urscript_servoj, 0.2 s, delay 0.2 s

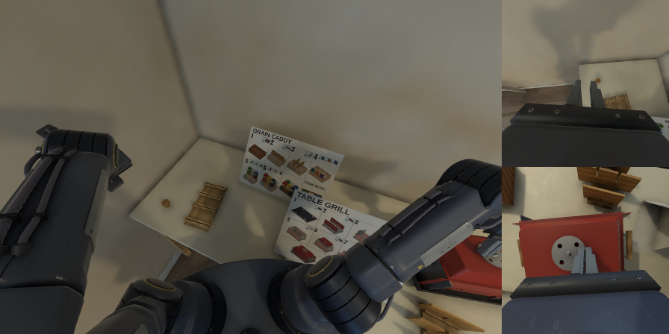R joints 57 43 -42 52 7 80 -69, 112 -747 198, -34 10 -94, 27 96 0, 2. L joints 63 -37 50 119 -17 49 -137, 348 327 418, 39 48 -79, 77 -64 0, 17. Torso joints 581. Base. Camera 47 -11 789, 63 -7 -77, -11 -99 0
servoj([1.0026, 0.7447, -0.7347, 0.9077, 0.1224, 1.3920, -1.2076]) # right
rq_move(250) # right
servoj([1.1079, -0.6465, 0.8791, 2.0806, -0.2881, 0.8561, -2.3972]) # left
rq_move(215) # left
set_torso([0.581])
set_base([0.000, 0.000, 0.0000])

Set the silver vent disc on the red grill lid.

servoj([1.0036, 0.7485, -0.7324, 0.9107, 0.1243, 1.3834, -1.2066]) # right
rq_move(215) # right
servoj([1.1080, -0.6470, 0.8801, 2.0803, -0.2880, 0.8566, -2.3966]) # left
set_base([0.000, 0.000, 0.0002])
